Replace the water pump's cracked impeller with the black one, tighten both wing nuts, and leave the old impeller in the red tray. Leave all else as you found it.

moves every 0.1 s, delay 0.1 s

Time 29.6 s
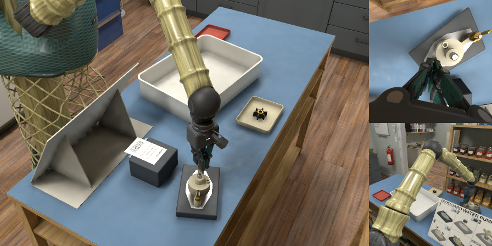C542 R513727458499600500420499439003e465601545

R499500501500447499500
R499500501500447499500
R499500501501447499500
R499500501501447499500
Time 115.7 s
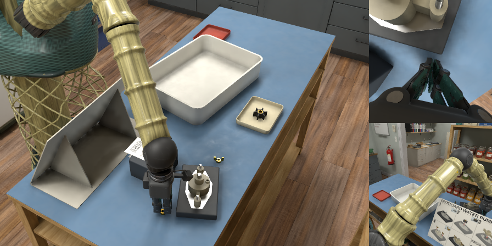C542 R485741426499600500489500401003e443605508

hold
R500499500500500500540
R500499500500500500540
R500499501500500500539
hold
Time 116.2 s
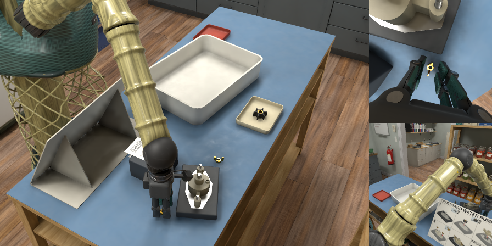C542 R485741426499600500489500401045e443605508

R500499501
hold
R499494501
R499483502500499499500
R502467503
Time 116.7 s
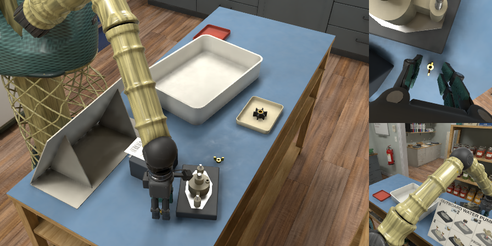C542 R484740426500600500489500401048e443605508

R505453505
R513451510
R523460516e508484525
R534475523e518494526
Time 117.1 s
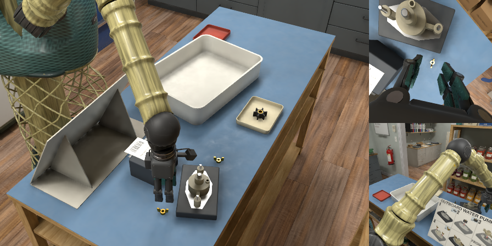C542 R488721429501600500490500401048e439595514

R545488530500499501500e523501526
R545496530
R538499526
R526500518
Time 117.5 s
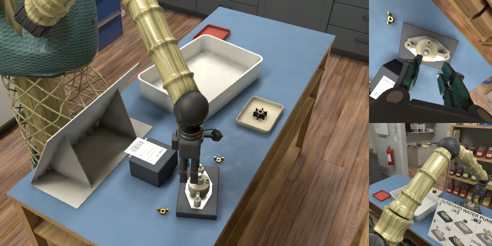C542 R506716441500600500491500400048e448594525

R513500509
R504500503
hold
hold
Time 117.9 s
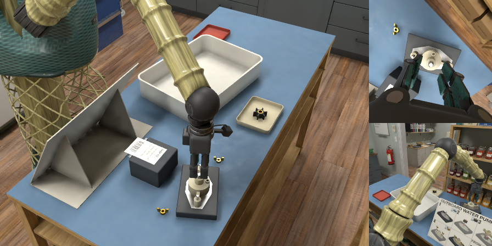C542 R511717444500600500490500400048e452596528

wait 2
R500509500
R501519499500501500500
R501527499
R500527500
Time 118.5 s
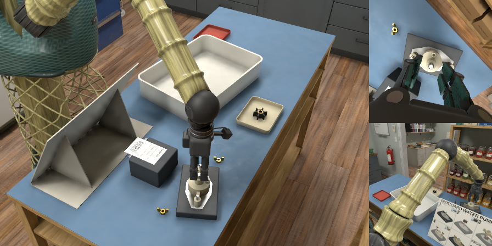C542 R512721444500600500490500401048e453598527

R499517501
R500506501
hold
hold
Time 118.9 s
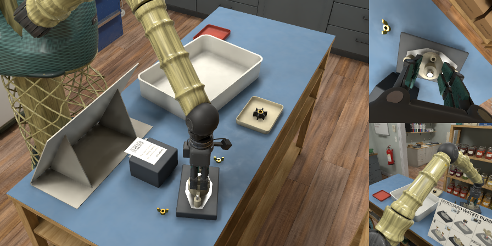C542 R512729444500600500490500401048e454602525

hold
R499499501500500500460
R499499501500500500460
R500499501500500500460
R500499500500500500475
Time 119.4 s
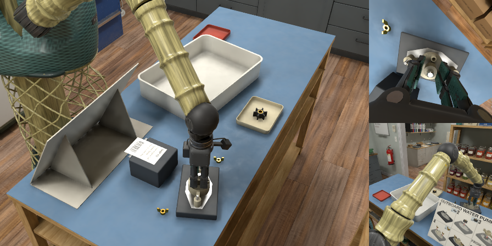C542 R512729444500600500490500401036e454602525

hold
hold
R500495501
R500486501
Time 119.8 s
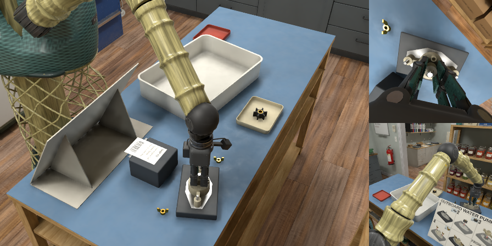C542 R512729444500600500490500401023e454602525

R500477501
R500473501e497488509
R500472501
R500472501
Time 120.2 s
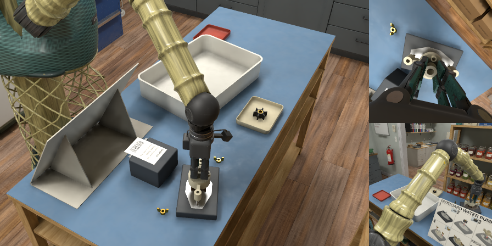C542 R512719444500600500490500401023e453598527

R499472504
R499472510
R501478523
R502489538
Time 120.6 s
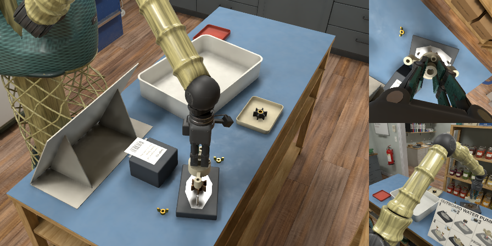C542 R512708447500600500490500401023e450591531

R501498549e502482535
R501501555e503482539
R501503557
R501504556
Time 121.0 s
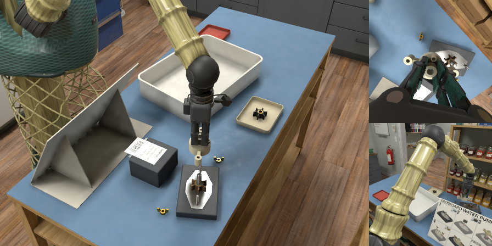C542 R512707465500600500490500401023e450583545

R501511550
R501520541
R501532529e512508512
R501543516
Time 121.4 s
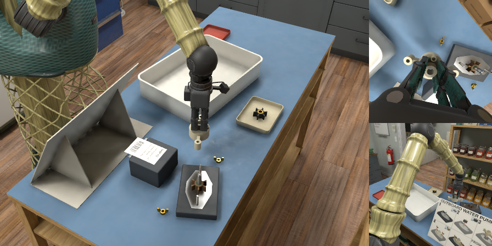C542 R513714488500600500490500401022e451579557

R500546507500500500500
R500541502
R500531500
R500520501
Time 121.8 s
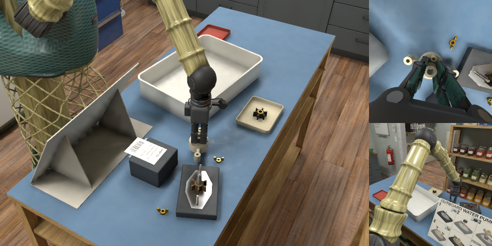C542 R513733490500600500489500401022e457587555

R500509501
hold
hold
R500501500
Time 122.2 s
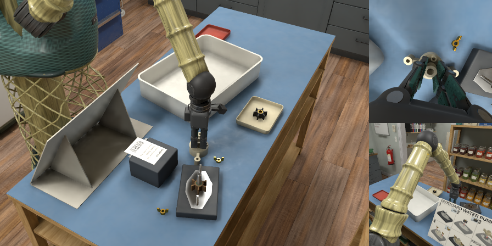C542 R513736491500600500490500401022e459590552

R500503500
R500499500
hold
hold
hold
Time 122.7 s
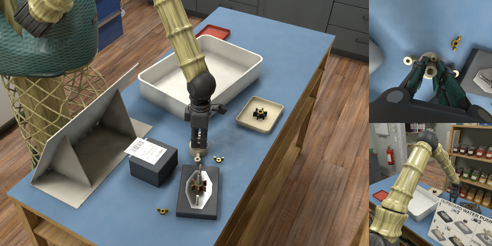C542 R513736491500600500490500401022e459590552

hold
hold
R500500501500500500533
hold
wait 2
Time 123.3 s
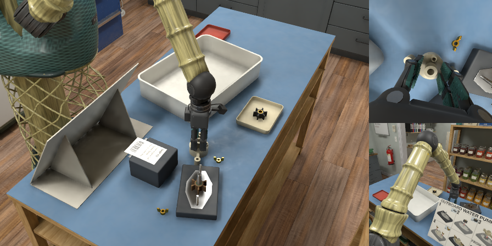C542 R513736491500600500490500401055e459590552

R500497500
R499487500
R499474499500501500500
R500462495500505500500
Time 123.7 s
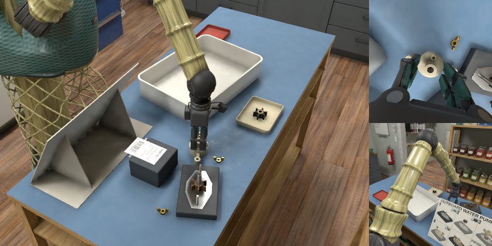C542 R513735491500600500490500401056e458588553

R500459487500510500500
R500468472500513500500
R499482458500514500500e503507488
R498494447500515501500e508517478
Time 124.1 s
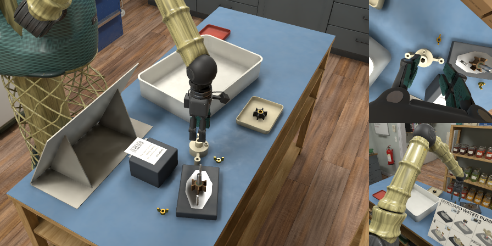C542 R513719484500600500477500403056e454583555

R498499442500516501500e509523471
R498501441500517500500e508525467
R498501443500516500500e506525468
R499501453499513500500e504522473
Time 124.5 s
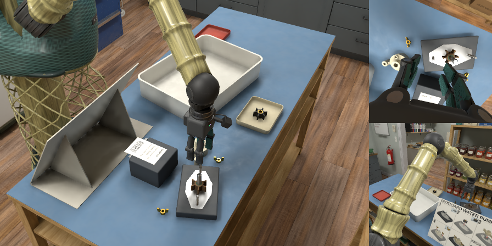C542 R512717457500600501452500412056e457592544

R499501465499510499500e503517480
R499499481499506499500e501509490
R499498493
hold
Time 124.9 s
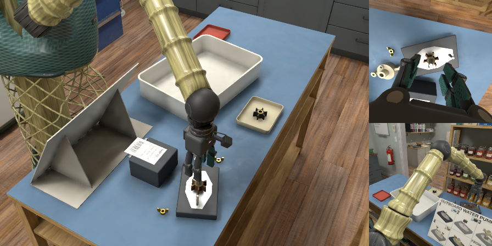C542 R512717444500600500441500419056e459599534

hold
R500500501
hold
hold
hold
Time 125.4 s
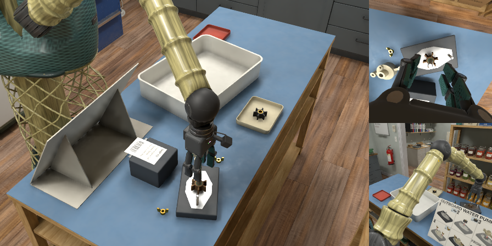C542 R512717444500600500441500419056e458599534

R500499501
hold
R500499501
hold
R500499501
hold
R500504501
R500512501
R499522500
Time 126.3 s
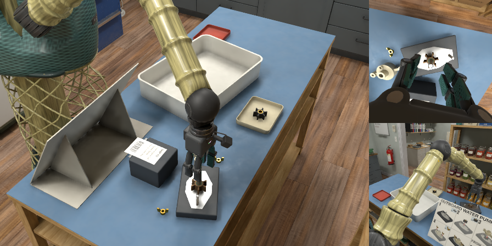C542 R512719444500600500442500419056e459600534

R499531500
R499532500
R500527500
R501518501
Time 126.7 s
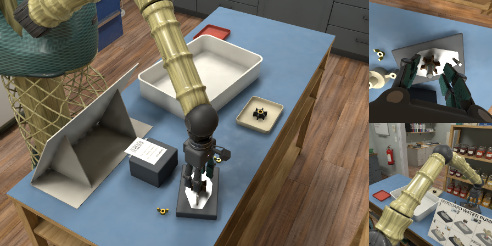C542 R512731444500600500442500419056e461605531

R500509501
hold
hold
hold
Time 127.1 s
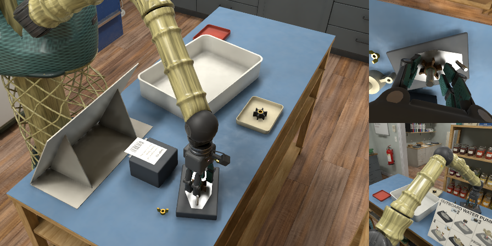C542 R512735444500600500442500419056e462608530

hold
R500499501500499500460
R500499501500499500460
R500499501500500500460
R500500500500500500460
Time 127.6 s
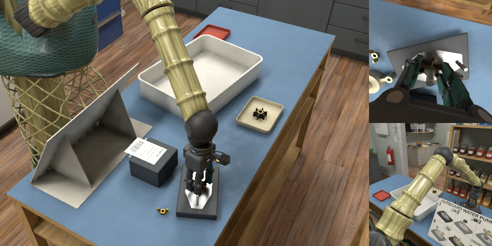C542 R512735444500600500442500418045e462608529

R500497500500500500490
R499488500500500500490e500495505
R499478501500500500490
R500471501
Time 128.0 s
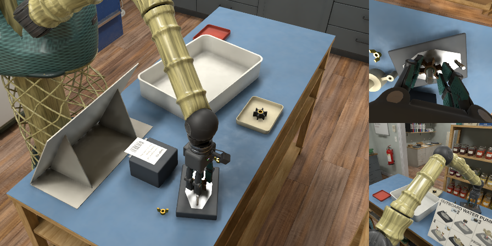C542 R512732444500600500442500418045e462607530

R500468501
R500467501
R500465503
R501462510500499501500
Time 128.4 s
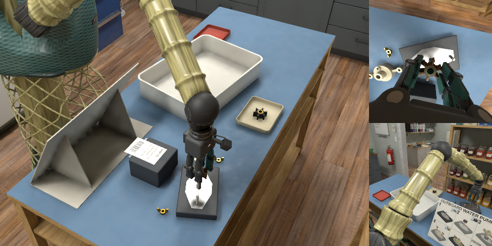C542 R512719444500600500442500418044e459600533

R502463521500497500500e495478523
R504475538500496500500
R505489553500496500500
R506497560500496501500
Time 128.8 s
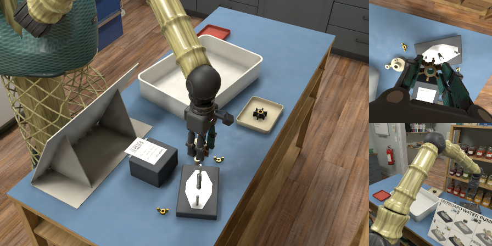C542 R513706456501600500446500416044e456591543

R506499562500496501500e500483544
R506499562501496501500e500485544
R506499563501496500500e498485543
R506499563501496500500e496486542
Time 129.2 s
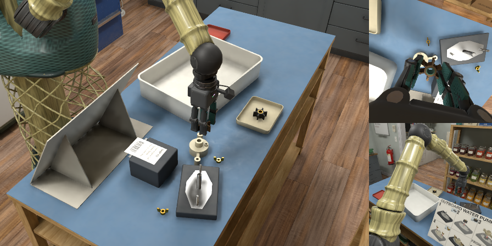C542 R515706482500600499451499413044e456583562

R505499562500496500500e495488542
R506499562500495500500e495490542
R506499562501495500500e495492541
R506499563501496501500e494493541
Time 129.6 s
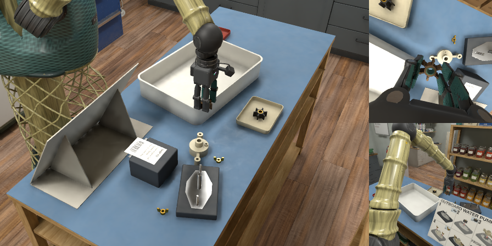C542 R518706509501600499457499410044e454577580

R506499562501496501500e493494540
R506499561501496500500e491494537
R506500562501496500500e485490525
R506500562500496500500e481486511
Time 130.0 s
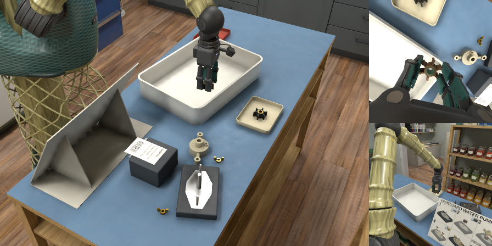C542 R520706536500600500462500407044e451574599

R506499561500496500500e480485504
R506499561501495500500e483487501
R507499562501495500500e486490505
R507499562501496500500e489492505
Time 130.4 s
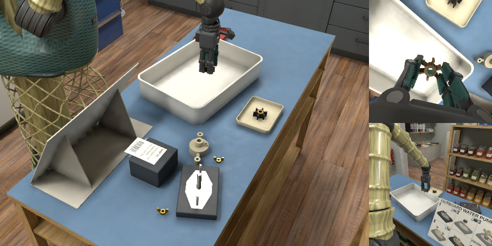C542 R523706563500600499468499405044e443569603

R506499562501496500500e491493501
R506499562501496500500e493495498
R506500561501496500500e496497498
R507499561501496500500e498499498
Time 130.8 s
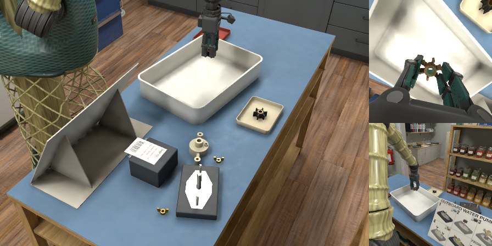C542 R526706590500600499474499403044e439566606

R507499561500495500500e501501498
R507499561500495500500e504503502
R507500562501496500500e506504502
R507500562501496500500e509506500
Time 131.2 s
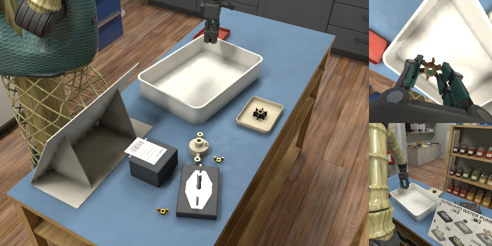C542 R528706616500600499481499402044e439567608

R506500562501496500500e511508499
R506500561501496499500e513510503
R507500562501496499500e515512504
R507500562501496500500e518515503
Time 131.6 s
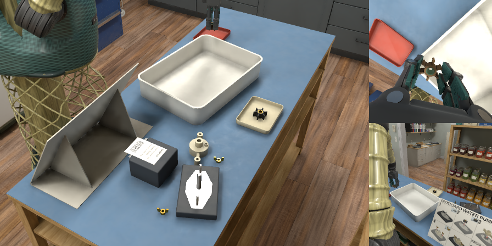C542 R531706643500600499487499401044e443570610

R507500561500496500500e520518503
R507501561500495500500e523522503
R506506559501495500500e523524509
R505518552501496500500e527529507
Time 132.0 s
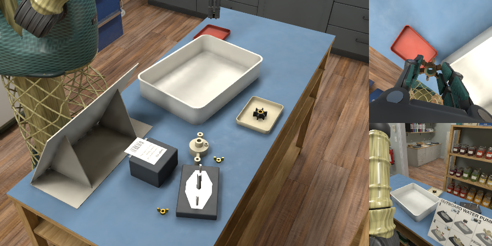C542 R534706670500600499493499400044e452578612

R504530542501496499500e531534503
R504536525501497499500e526530502
R502532509501498500500e520523498
R500519503e514515493
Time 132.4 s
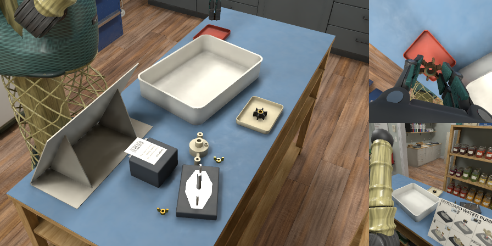C542 R535719685500600499498499400044e463591615

R499508500e508508492
Re503502495
hold
hold
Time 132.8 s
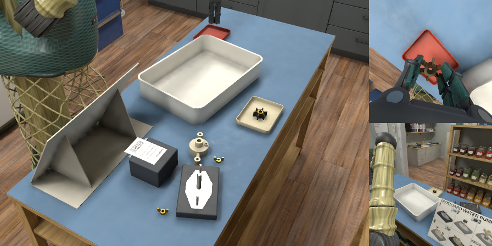C542 R535722685500600500499500400044e467595613

hold
R500500500
hold
R500501499
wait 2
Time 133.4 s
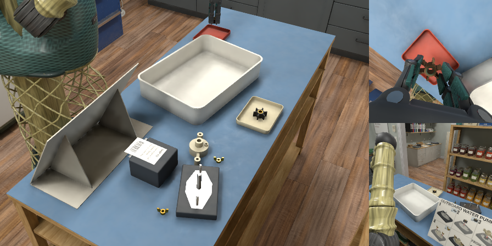C542 R535723685500600500499500400044e467595613

hold
R498508499
R497519498
R497530498
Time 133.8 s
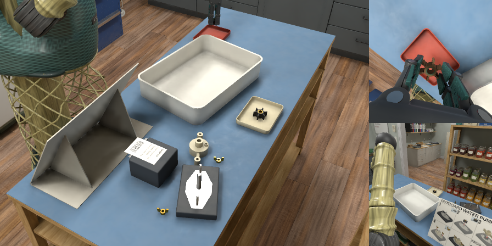C542 R535724685500600500499500400044e468596613

R498535498e510517505
R498530499e513519498
R499523500e513517493
R500515500500500499500e509512494
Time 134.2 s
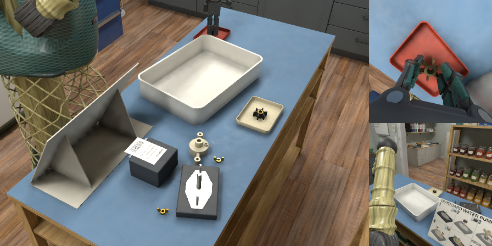C542 R534738684499600500499500400044e472603614

R500510500
hold
hold
R500500500
R500502500
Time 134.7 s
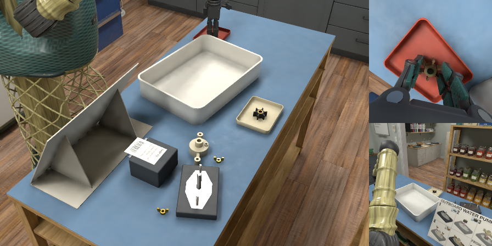C542 R534742684500600500499500400044e475606613

R500503500
R500500500
hold
hold
hold
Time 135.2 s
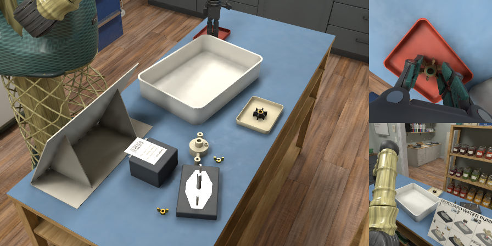C542 R534742684500600500499500400044e475606613

hold
hold
R499500500500500500521
hold
hold
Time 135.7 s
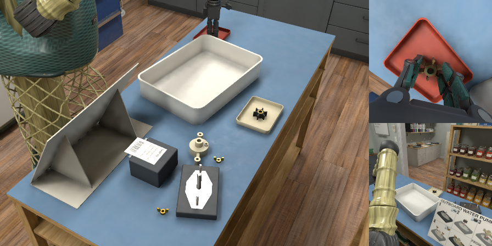C542 R534742684500600500499500400047e474606613

hold
R500496500
R500484500
R500470500
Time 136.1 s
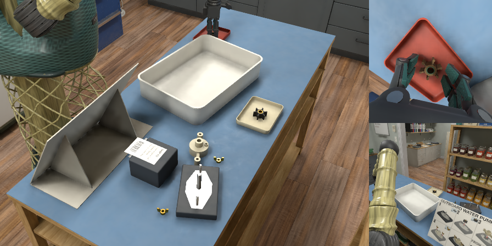C542 R534742684500600500499500400066e474606613

R500455499
R501446495e486474483
R504446485e487475474
R508455470
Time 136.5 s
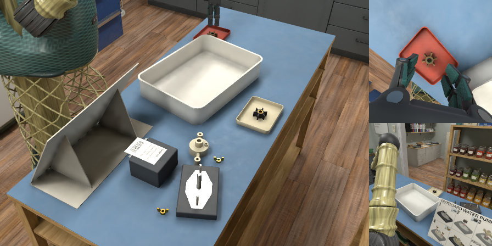C542 R534721682501600500499500400066e469596608

R511471455
R514485445
R516495440500499501500e499498456
R516499439e501502455
